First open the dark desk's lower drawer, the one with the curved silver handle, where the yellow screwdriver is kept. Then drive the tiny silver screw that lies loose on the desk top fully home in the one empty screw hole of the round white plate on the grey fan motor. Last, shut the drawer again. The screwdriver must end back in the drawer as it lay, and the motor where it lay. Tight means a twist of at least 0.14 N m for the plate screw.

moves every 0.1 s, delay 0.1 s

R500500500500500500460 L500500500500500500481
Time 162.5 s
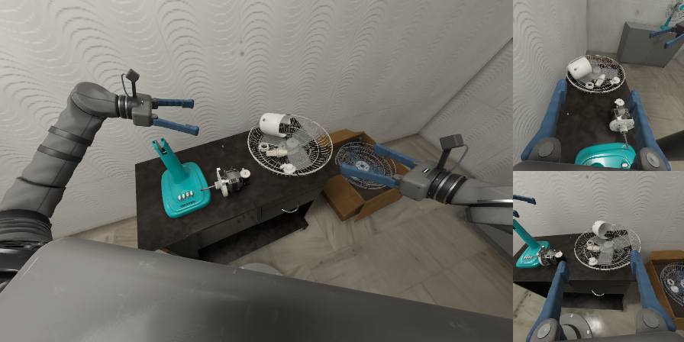C554 R573595327454543578586498551124e649544211 L448591369587539529529506404124e366595277

R498508500501499498460 L504496503498497498500
R496520499502497494460 L511489507494492494500
R493539498505494488460 L522480514488485488500
R489558497507491483460 L531472521483478482500
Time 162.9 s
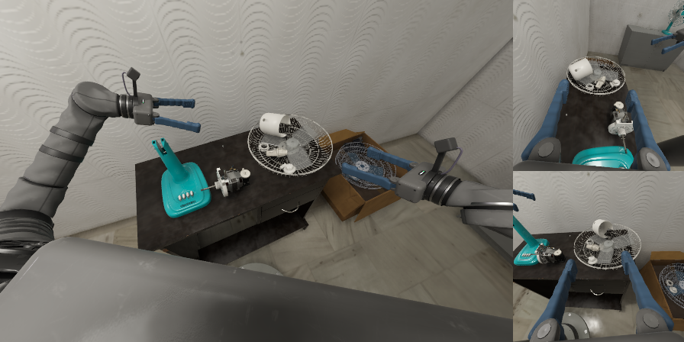C554 R572599327455543578585494553084e650546211 L450589371587537531533501406107e367596277

R486572496508489479460 L534469526479473478500
R485579495509488477460 L533468527476471476500e526523516
R485581495509487476472 L529471527475471475500
R486581495509487476500 L524475525474471474500
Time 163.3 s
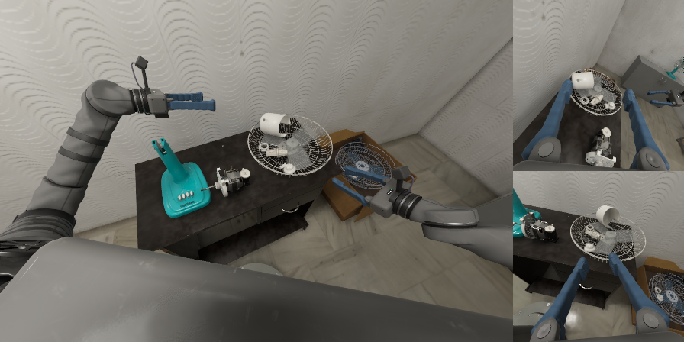C554 R568621326455546577574471561038e650559217 L461580378583528548555470422105e373602281

R486582496509487476500 L519481523473472474500
R487582496510487475500 L514487522472472474500
R487582496510487475500 L510493520472473474500
R488582496510487475500 L508499518471473474500e538522516
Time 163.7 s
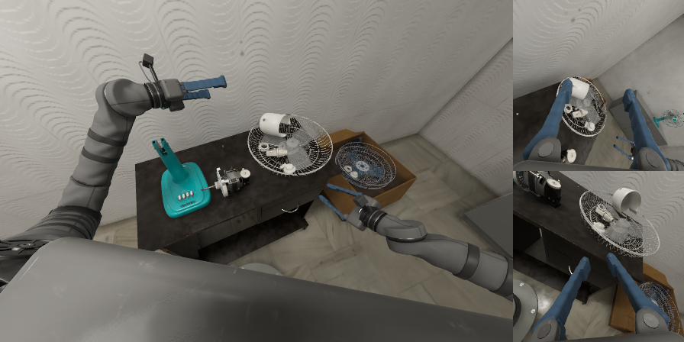C554 R564647325457550576553446565035e646577222 L467574386572524565561435455105e382608287

R488582497509488475500 L506503514471474474500
R489582498509488475500 L505508510470475474500
R489582498509487475500e472548513 L504513506469475475500
R489582498510487474500e469546514 L504518502469476475500e527509512
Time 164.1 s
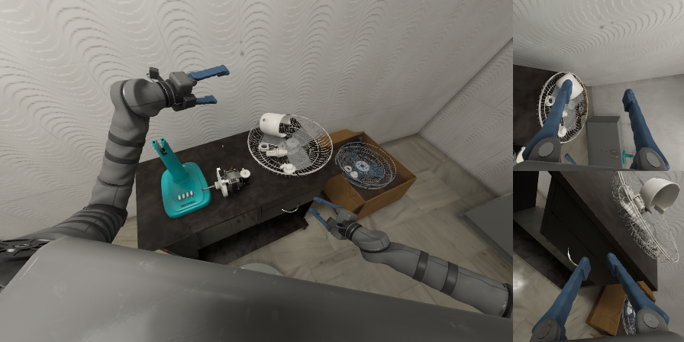C554 R560673325461553575527428564035e639594225 L469576390560528575546411497105e394615291

R489582498510487474500 L506521498468477475500e501492512
R489581499510487474500 L507524494467478476500e475472513
R490573499509488476500 L508527488466478477500e462460514
R492561500507490480500 L510532483465479477500e467462513
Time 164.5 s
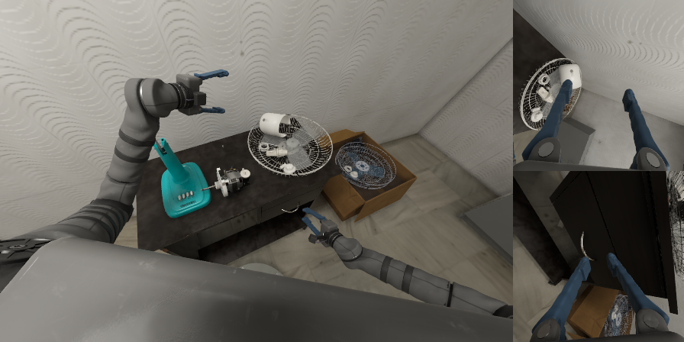C554 R557699325465554576495418557035e628610229 L471582390550541577517409538105e397614295

R495542499504493486500 L513536476464480478500e481472512
R498524499 L515538470463481480500e490478513
L517541463461482483500e492478513
L517544456459484485500e490475513
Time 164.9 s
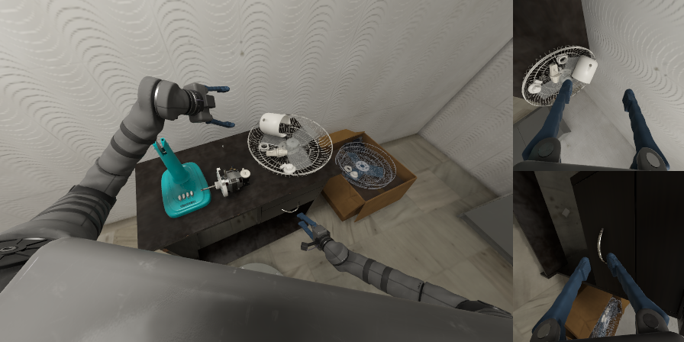C554 R555713324467556576479417551035e619619231 L475594382545558568485430570105e389604299

L512548447458485491500e490476512
R500500500500500500500 L505552438457488498500e495480511
L492552432458490508500
L479550430459491516500
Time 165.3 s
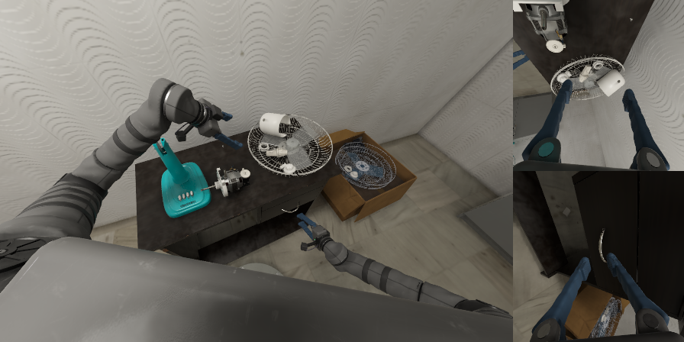C554 R555713324467556576478417551035e619619231 L479609365542580543466470589105e386597303

L471542437465492520500
L470532448472494519500
L476521465481497515500
L485511480
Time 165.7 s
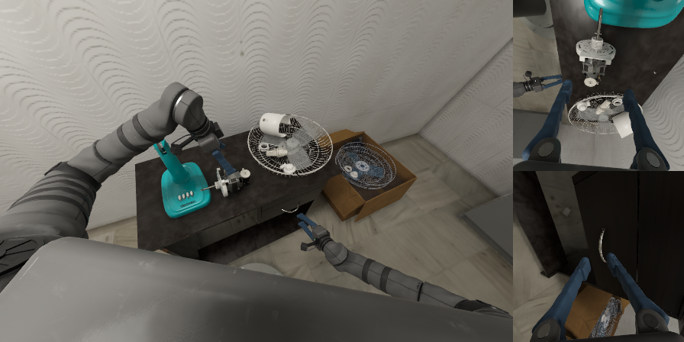C554 R555713324467556576478417551035e619619231 L471622346522597514461496592105e385591306

hold
hold
hold
L500500500499500500500
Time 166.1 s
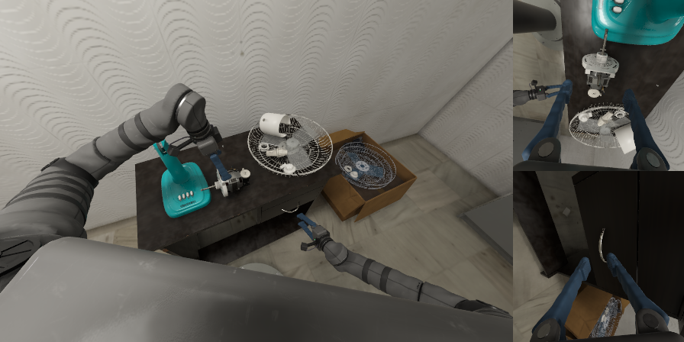C554 R555713324467556576478417551035e619619231 L468624342516598507461500592105e385588307

hold
hold
R498504507 L503513501
R495509514 L505528502
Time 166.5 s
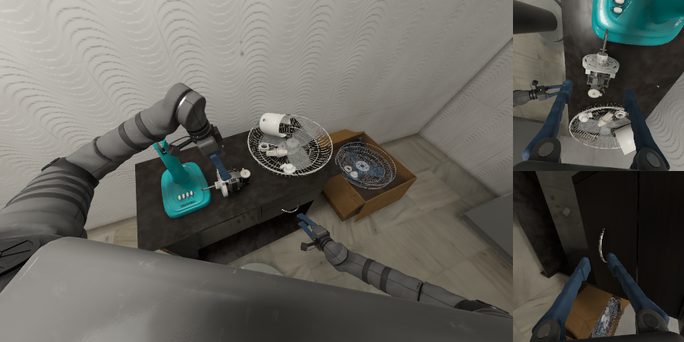C554 R555713324467556576478417551035e619619231 L468624342516598507461500592105e385588307

R491515524 L508549503500501500500e504519491
R489519529 L510564505e506524488
R488521530 L512571505e509528487
R488520529 L512569504
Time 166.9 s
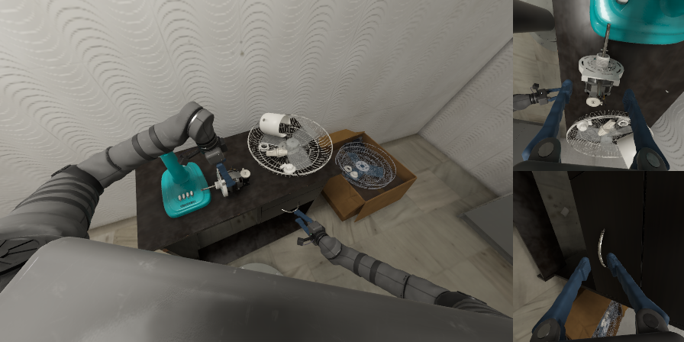C554 R552718332467556576478417551035e614623235 L470640344516598506462501592105e386593305

R490517523 L509554503
R492514518500500499465 L506537502501500500460
L503520501501500500460
L501509500501500500460
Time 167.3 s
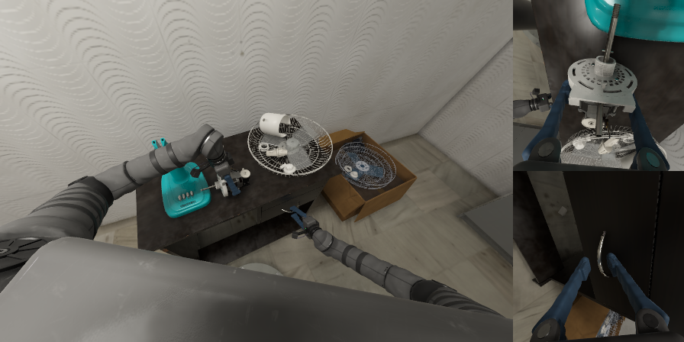C554 R549723339467555576478417551035e606627241 L473656345516598506462501592105e390601302

hold
L500501500500500500460
R501502499499500500500 L500500500500500500460
L501500499500500500490
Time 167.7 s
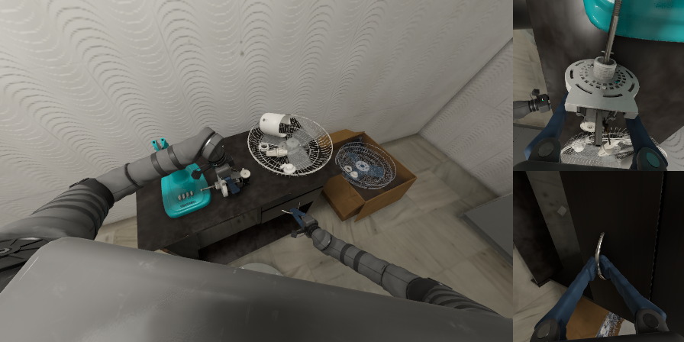C554 R549723340467555577478417551000e604628242 L473658345516598507462500592075e390603301

L501500499500500500490
L501500499500500500490
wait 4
R504502492 L501492500
R508502482 L501482500
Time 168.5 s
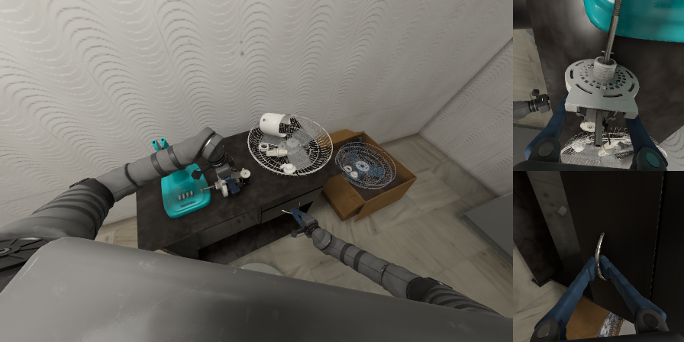C554 R549723340467556576478417551000e604628242 L473658345516598507462499592075e390603301

R515502467 L501467500500502500500
R520502455 L503455502502504499500
R523502449 L508455502505515495500
R524502446 L513467501509527492500
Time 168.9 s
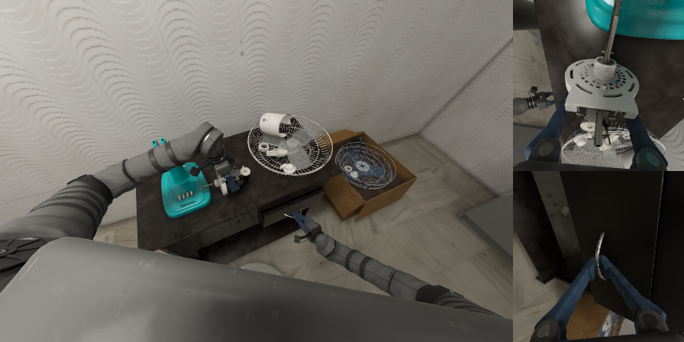C554 R552723332467556576478417551000e608626237 L474651345517598507463500593075e389600303

R524502446 L518479501512536489500
R524502445 L520488502515540488500
R524502445 L521492502518540488500
R524502445 L521492502521539487500
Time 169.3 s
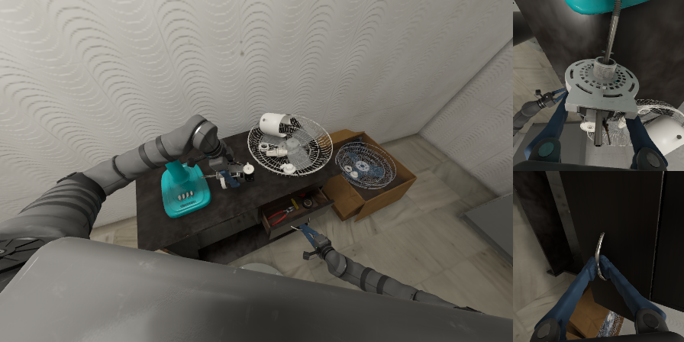C554 R559723316467556576478417551000e616622226 L479644345530595509496491600075e386598302

R524502445 L520491502523538488500
R524502445 L518490503525537488500
R524502445 L518489504527535488500
R524502446 L517489504529534489500
